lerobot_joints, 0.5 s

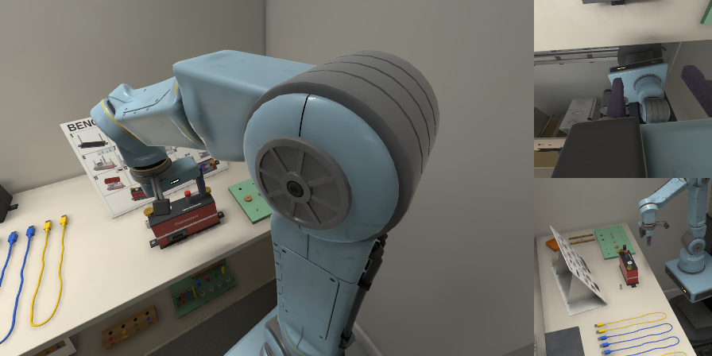R joints 9 -3 21 113 -23 83 -12, 384 78 205, 0 0 -100, 0 -100 0, 72. Torso joints 352. Base. Camera 5 129 550, 59 -50 -64, -64 -76 0
{"j1.pos": 8.8, "j2.pos": -3.4, "j3.pos": 21.3, "j4.pos": 112.8, "j5.pos": -22.7, "j6.pos": 83.4, "j7.pos": -12.1, "grip.pos": 100, "t1.pos": 351.5, "forward.pos": 0.0, "left.pos": 0.0, "turn_left.pos": 0.0}

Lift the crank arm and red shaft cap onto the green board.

{"j1.pos": 8.7, "j2.pos": -3.4, "j3.pos": 21.4, "j4.pos": 112.8, "j5.pos": -22.7, "j6.pos": 83.4, "j7.pos": -11.9, "grip.pos": 100, "t1.pos": 351.5, "forward.pos": -11.7, "left.pos": -78.2, "turn_left.pos": 1.8}
